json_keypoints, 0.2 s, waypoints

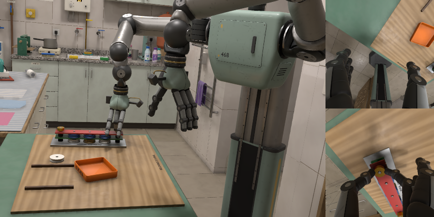R 373 -375 80, 0 0 -100, 79 61 0, 20, tips 0 -20 144, 23 86 141, 0 18 145, -23 88 140. L 542 62 263, 0 0 -100, 0 -100 0, 126, tips 0 76 145, 23 -74 147, 0 -74 147, -23 -74 147. Base. Camera 1247 709 527, -70 -67 -24, -71 70 9
{"right": {"points": [372.3, -374.1, 200.4, 357.1, -386.8, 80.4, 388.4, -362.5, 80.4], "thumb": [0.0, -19.6, 143.9], "index": [23.0, 86.4, 140.7], "middle": [0.0, 17.7, 145.4], "ring": [-23.0, 88.3, 140.5]}, "left": {"points": [542.0, 62.1, 382.5, 541.7, -10.6, 262.3, 541.8, 135.5, 262.7], "thumb": [0.0, 75.7, 144.9], "index": [23.0, -74.1, 146.5], "middle": [0.0, -74.1, 146.5], "ring": [-23.0, -74.1, 146.5]}, "base": [0.0, 0.0, 0.000]}

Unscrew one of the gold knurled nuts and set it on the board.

{"right": {"points": [372.4, -373.6, 201.2, 367.6, -385.2, 81.3, 377.1, -362.6, 81.2], "thumb": [0.0, 7.4, 130.9], "index": [23.0, 79.4, 144.7], "middle": [0.0, -21.2, 122.4], "ring": [-23.0, 89.4, 140.2]}, "left": {"points": [541.9, 62.6, 382.5, 541.7, -10.3, 262.4, 541.8, 135.8, 262.6]}, "base": [0.0, 0.1, 0.000]}
